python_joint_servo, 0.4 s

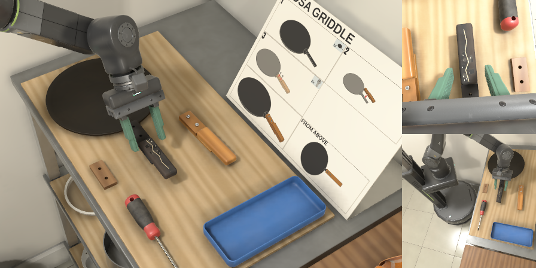R joints 24 40 90 -34 57 114, 455 -348 70, -21 -42 -88, -89 45 0, 52. Torso joints 418. Camera -215 -880 996, 58 35 -73, 52 -86 0
arm.servo_j([0.415, 0.700, 1.569, -0.601, 0.992, 1.993])
arm.gripper.move(0.052)
torso.move(0.418)

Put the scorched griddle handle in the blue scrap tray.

arm.servo_j([0.432, 0.731, 1.583, -0.622, 0.948, 2.011])
